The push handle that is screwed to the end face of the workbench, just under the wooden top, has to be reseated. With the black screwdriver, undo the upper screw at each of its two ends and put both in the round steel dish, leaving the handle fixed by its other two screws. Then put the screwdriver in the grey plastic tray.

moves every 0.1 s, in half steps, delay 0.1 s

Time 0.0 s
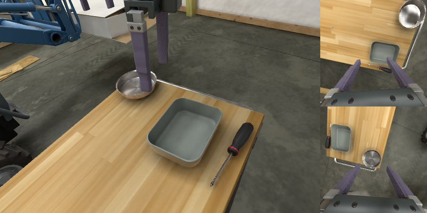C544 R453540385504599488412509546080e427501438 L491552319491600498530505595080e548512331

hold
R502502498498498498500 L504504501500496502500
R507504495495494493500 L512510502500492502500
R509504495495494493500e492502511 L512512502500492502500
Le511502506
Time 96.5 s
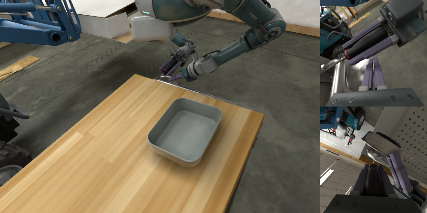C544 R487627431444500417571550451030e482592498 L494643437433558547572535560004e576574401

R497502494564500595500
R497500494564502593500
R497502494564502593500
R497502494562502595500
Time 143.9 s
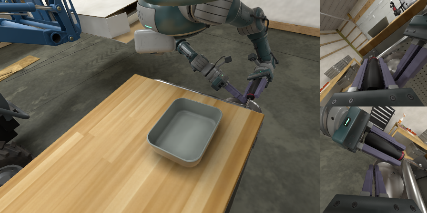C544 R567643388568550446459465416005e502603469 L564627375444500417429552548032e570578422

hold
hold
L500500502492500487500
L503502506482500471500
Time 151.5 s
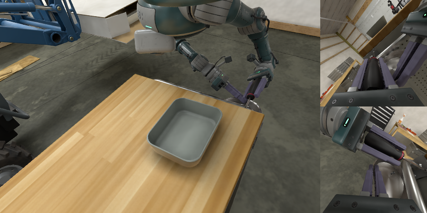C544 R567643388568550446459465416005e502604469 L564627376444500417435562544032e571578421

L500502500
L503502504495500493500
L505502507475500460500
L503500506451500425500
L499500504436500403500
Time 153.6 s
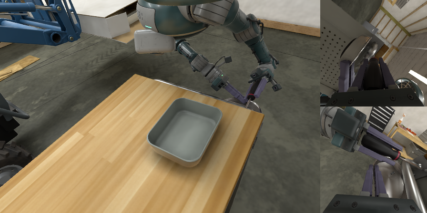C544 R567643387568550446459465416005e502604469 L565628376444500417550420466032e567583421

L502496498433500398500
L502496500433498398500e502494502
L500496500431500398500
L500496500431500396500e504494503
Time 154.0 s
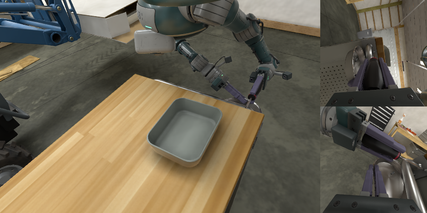C544 R567643387568550446459465416005e502604469 L566628376444500417485402510032e567583421

L500496500431500396500
L498496502433498398500e503492504
L498496502431498396500
L498498500433500396500e506490501
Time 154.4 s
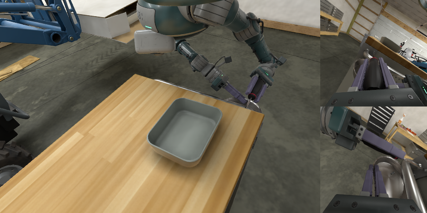C544 R567643387568550446459465416005e502604469 L566627376444500417430447548032e567582422

L498500500436500403500e506492501
L495498493458500436500
L491498489485500478500
L493500489522500531500
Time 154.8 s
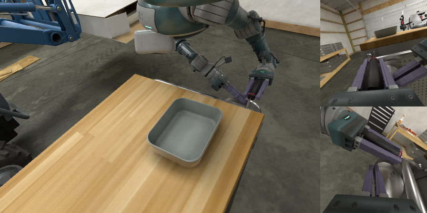C544 R567643387568550446459465416005e502604469 L565627376444500417419517555032e568581422

L497502492549500573500
L499502492563502599500
L499504492569502606500
L497504492569502604500
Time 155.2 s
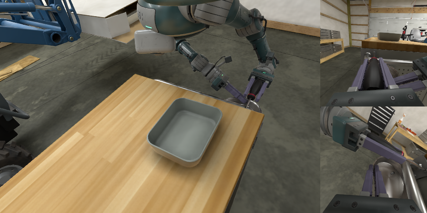C544 R567643388568550446459465416005e502604469 L565627375444500417420473554032e569580422

L497504494569502604500
L497504494569502604500
L497504494569502606500
L495504493571502606500
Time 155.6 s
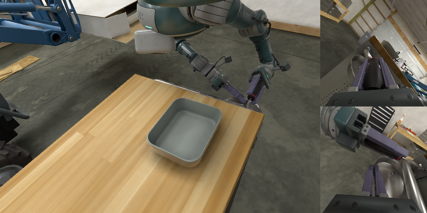C544 R567643387568550446459465416005e502604469 L565627375444500417463411526032e572579419

L495504495571502606500
L495504495569502604500
L495504495569502604500
L493502495571502606500
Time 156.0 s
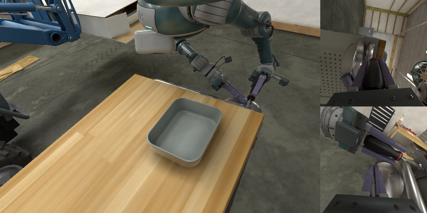C544 R567643387568550446459465416005e502604469 L565628375444500417530406481032e573579417

L493502495571502606500e504496497
L493502495569502604500e500498502
L493502495569502604500e495500505
L493500495569502604500e495498509
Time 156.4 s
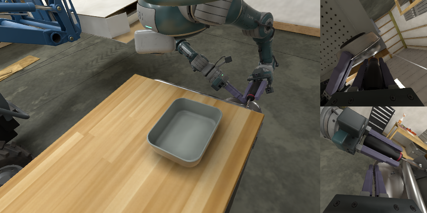C544 R567643388568550446459465416005e502604469 L564628375444500417577464448032e574579416

L493498495571502606500e494498513
L493498495569502606500e494498513
L495498495569502606500e492498511
L495498495569502606500e492498511
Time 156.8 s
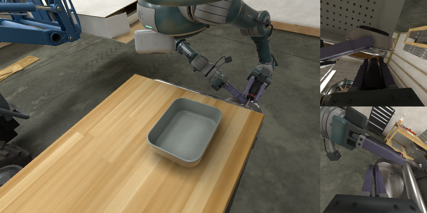C544 R567643387568550446459465416005e502604469 L564628376444500417574544450032e573579418

L495496493569502604500e495496509
L495496493569502604500e495496509
L497498494569502604500e495498507
L497498494569500606500e495500505
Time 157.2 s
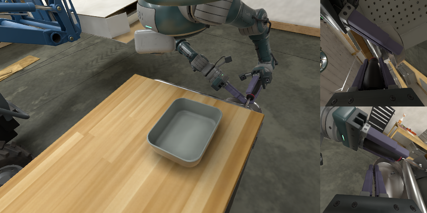C544 R567643388568550446458465416005e502604469 L564627376444500417523596485032e571578420

L497498492569500606500e497500504
L499498492571502606500e498498502
L499500492565502600500e500500502
L497500492544500566500
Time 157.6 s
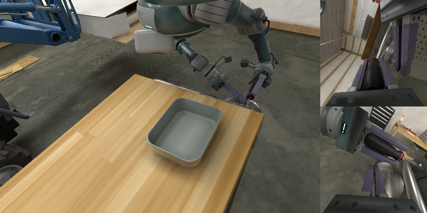C544 R567643388568550446459465416005e502603469 L564627376444500417456585530032e571578421

hold
hold
hold
L500500500
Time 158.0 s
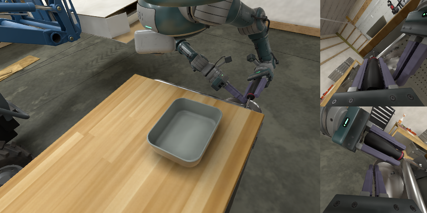C544 R567643388568550446459465416005e502604469 L564627376444500417435562544032e571578421

L503500506497500496500
L503502508476500465500
L503502506451500427500
L500502502436500403500
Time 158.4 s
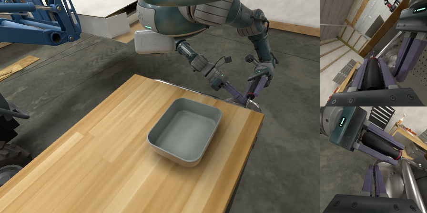C544 R567643387568550446459465416005e502604469 L565627377444500417445575537032e570579421

L498502500433500398500
L498504500433500396500
L500504500431498396500
L500504500431498396500e494508497
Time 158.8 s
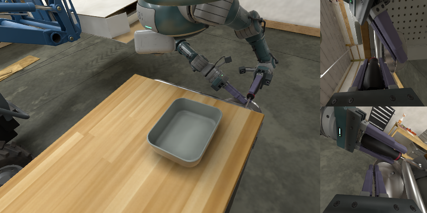C544 R567643387568550446459465416005e502604469 L564627377443500418508600494032e568581422

L500504500433498398500
L502502500433500398500
L502502500433500396500e500504498
L502502498433500394500
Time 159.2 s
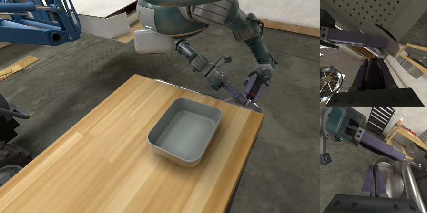C544 R567643387568550446459465416005e502603469 L564628377444499417566560454032e567583421

L503502496433498396500e504502499
L504502499433498398500
L504502499431500398500
L502500498433500396500e502504500
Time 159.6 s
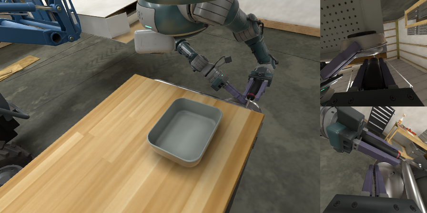C544 R567643387568550446459465416005e502603469 L565628377444500417581481445032e567583421

L503498496431500396500
L504498499431498396500
L504498499433498398500e502500498
L502498498433498396500
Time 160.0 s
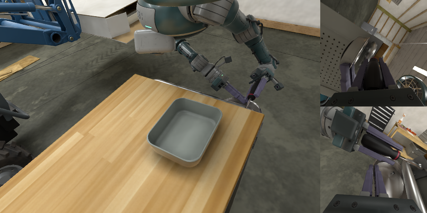C544 R567643387568550446459465416005e502604469 L566628376444500417543414471032e566584420

L502496498433500396500e506492503
L500496500431500396500
L500496500431500396500e504496503
L500496500431500396500
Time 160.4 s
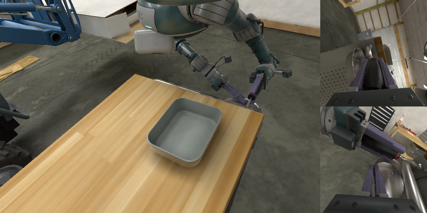C544 R567643387568550446459465416005e502604469 L566628376444500417477404516032e567583421

L500496500433500396500e506494503
L500496502433500398500e504494503
L498496502431500398500e506494501
L498498500431500398500
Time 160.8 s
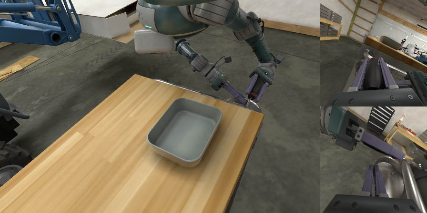C544 R567643387568550446459465416005e502603469 L566627376444500417426456551032e567582421

L496498499436500403500e501494504
L495498493458500436500
L493498489487500478500e508486503
L495500489522500531500e510490499
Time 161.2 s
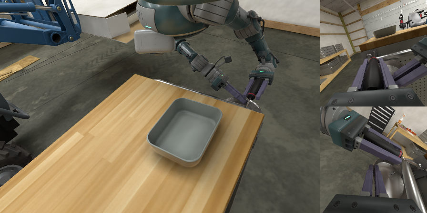C544 R567643387568550446459465416005e502604469 L565627375443500418419519556032e568581422

L497502492549500573500e515492492
L499504492563500599500
L499504492569500606500
L497504492571502606500
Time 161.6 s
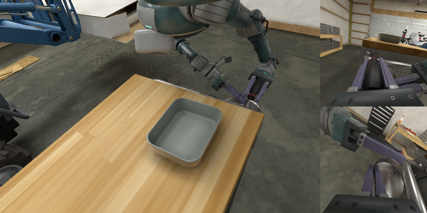C544 R567643388568550446459465416005e502603469 L565627375444499417423463552032e570580421

L497504492569502604500
L497504494569502604500
L495504493569502604500
L495504493571502606500
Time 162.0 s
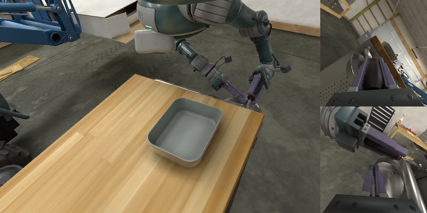C544 R567643387568550446459465416005e502603469 L565627375444500417471407520032e572579418

L495504493571502606500
L495504495569502604500
L495504495569502604500
L493504495569502604500
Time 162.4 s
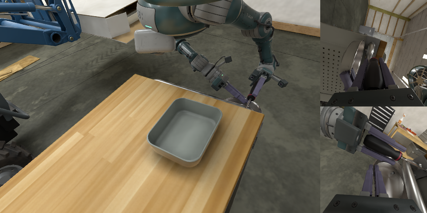C544 R567643387568550446459465416005e502603469 L565628375444500417538411475032e573579416

L493502495569502604500
L493502495571502606500e502496502
L493500495571502606500e499496510
L493500495569502606500e492498515
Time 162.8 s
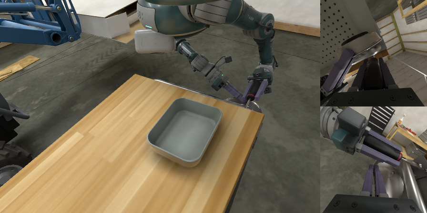C544 R567643388568550446459465416005e502603469 L564628376444500417580474446032e574579415

L493500495569502604500e492498515
L493498495569502604500e492498515
L495498495571502606500e492496513
L495498495571502606500e492498511
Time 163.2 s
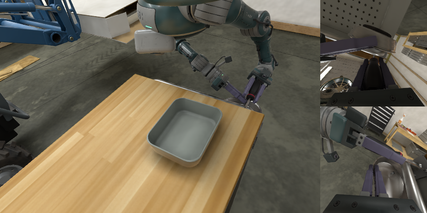C544 R567643388568550446459465416005e502604469 L564628376444500417570553452032e573579418

L495498493569502606500e493498509
L495498493569500604500e495496509
L497498494569500606500e495498507
L497498494571502606500e495496507
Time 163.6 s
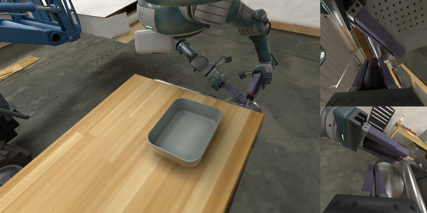C544 R567643388568550446459465416005e502604469 L564627376444500417514598490032e571579420

L499498492569502606500e497498504
L499498492569502604500e499496504
L499498492566500598500e501498504
L497500492544500566500
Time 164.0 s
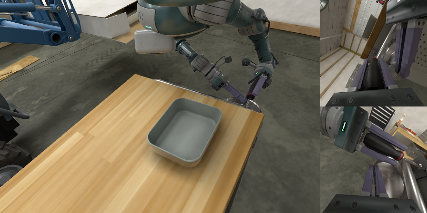C544 R567643388568550446459465416005e502604469 L564627376444500417449579534032e571579421

L497500494520500531500
hold
hold
hold
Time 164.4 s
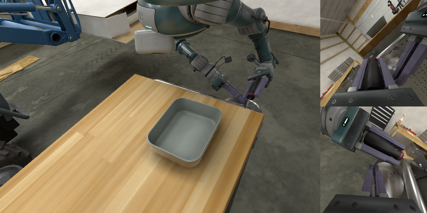C544 R567643387568550446459465416005e502604469 L564627376444500417435562544032e571578421

L500502500
L503502506497500496500
L503502506475500462500
L503500506451500425500
L500502502436500403500
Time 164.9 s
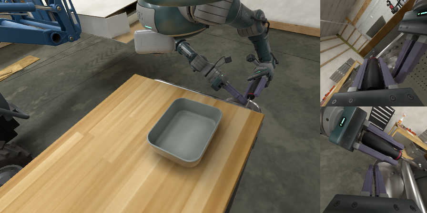C544 R567643387568550446459465416005e502604469 L565627377444500417440569540032e570579420

L498502502433500398500
L498502502433500398500
L500502502433498396500
L500504500431498396500
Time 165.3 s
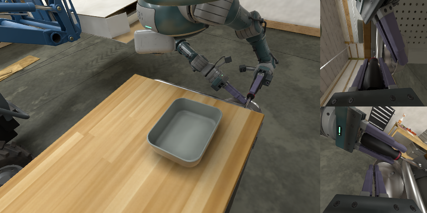C544 R567643387568550446459465416005e502604469 L564627377443499418499600500032e568581421

L500504498431500396500e496506497
L500504498433500396500
L502504500433498396500e503502496
L502502500433498398500
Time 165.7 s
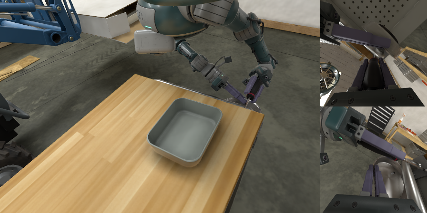C544 R567643387568550446459465416005e502604469 L564628377443500418561567458032e567582421

L502502498433500396500
L504502497433500396500
L504502497431500396500e503504492
L504500497431500398500
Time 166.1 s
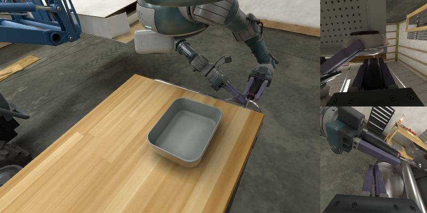C544 R567643387568550446459465416005e502604469 L565628377444500417582491444032e566583421

L504498499431498398500
L502498498431498396500e500500502
L502498498433498398500
L502498498433500396500e504494501
